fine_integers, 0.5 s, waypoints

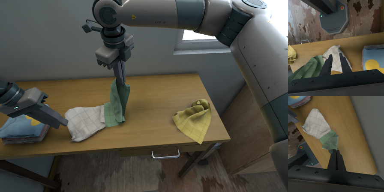R 546 51 1045, 9 1 -100, 81 -58 7, 3. L 431 292 945, -1 -38 -93, 0 93 -38, 30. Base. Head -5 49. Camera 133 -4 1420, 65 -5 -75, -8 -100 0
54557,5088,104475,27571,14264,1240,276,43142,29172,94499,-27,-30782,6002,2952,0,0,0,-808,8508

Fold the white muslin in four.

55371,4528,106800,27027,14807,1512,575,43141,29174,94497,-28,-30782,6002,2952,-1,2,-1,-824,8508
